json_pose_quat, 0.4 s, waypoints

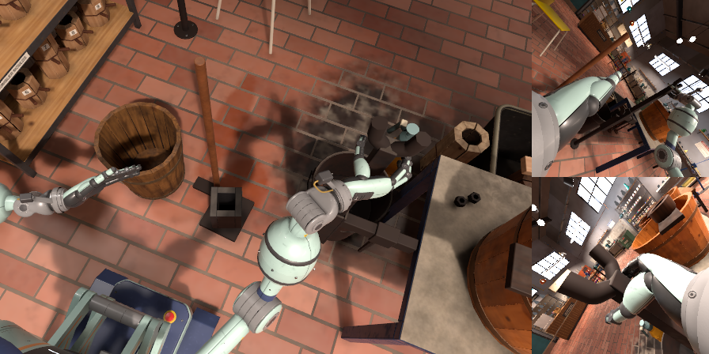R 728 -495 1045, 99 0 -10, 0 -100 -1, 79, tips 15 1 125, 21 93 126, 4 96 126, -13 95 121. L 468 47 800, -10 -100 0, -99 10 3, 28, tips 55 -104 75, 26 -140 101, 5 -154 102, -18 -145 97. Camera 291 -354 1719, 39 8 -92, 36 -93 7
{"right": {"position": [0.728, -0.495, 1.045], "rotation": [0.004, -0.743, 0.006, -0.669], "gripper": 0.079, "thumb": [0.015, 0.001, 0.125], "index": [0.021, 0.093, 0.126], "middle": [0.004, 0.096, 0.126], "ring": [-0.013, 0.095, 0.121]}, "left": {"position": [0.468, 0.047, 0.800], "rotation": [0.531, 0.481, -0.517, 0.469], "gripper": 0.028, "thumb": [0.055, -0.104, 0.075], "index": [0.026, -0.140, 0.101], "middle": [0.005, -0.154, 0.102], "ring": [-0.018, -0.145, 0.097]}}

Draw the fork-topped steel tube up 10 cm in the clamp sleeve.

{"right": {"position": [0.742, -0.495, 1.048], "rotation": [0.001, -0.743, 0.003, -0.669], "gripper": 0.068, "thumb": [0.015, 0.005, 0.125], "index": [0.021, 0.087, 0.126], "middle": [0.004, 0.088, 0.126], "ring": [-0.013, 0.086, 0.121]}, "left": {"rotation": [0.533, 0.480, -0.518, 0.466], "gripper": 0.029, "index": [0.027, -0.143, 0.098]}}
